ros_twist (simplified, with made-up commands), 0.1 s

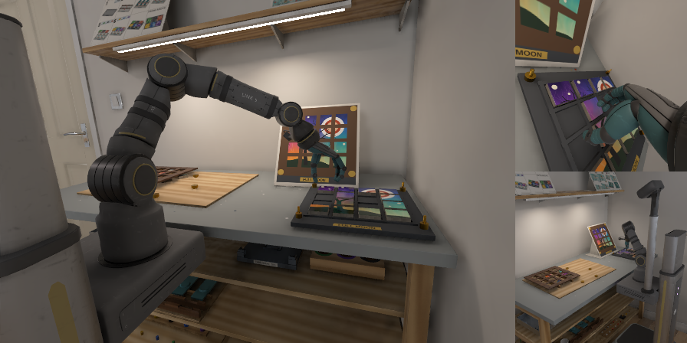R 416 -369 80, 0 -1 -100, 42 -91 1, 49, tips 13 8 104, 18 70 105, 4 70 105. Base. Camera -322 -447 273, 91 36 -22, 35 -93 -6

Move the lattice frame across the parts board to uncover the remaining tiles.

twist: {linear: {x: 0.068, y: 0.281, z: 0.001}, angular: {x: 0.00, y: 0.00, z: 0.73}}
gripper: {position: 0.049}
thumb: {thumb_x: 0.000, thumb_y: 0.000, thumb_z: 0.000}
index: {index_x: 0.000, index_y: 0.000, index_z: 0.000}
middle: {middle_x: 0.000, middle_y: 0.000, middle_z: 0.000}
cmd_vel: {linear: {x: 0.000, y: 0.000}, angular: {z: 0.00}}
